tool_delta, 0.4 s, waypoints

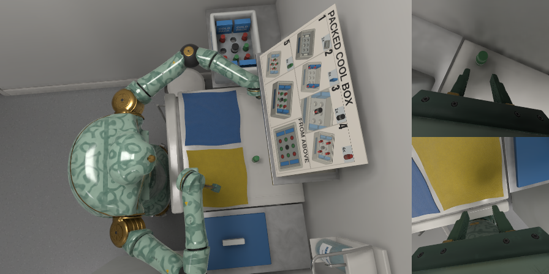R -48 1126 46, 0 100 0, 5 0 -100, 50. L 296 1213 443, 49 86 14, 26 0 -96, 44. Base. Camera 1277, 0 98 21, 100 0 0

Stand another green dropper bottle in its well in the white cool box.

R500500500500500500500 L539497530500500500500 B500500500
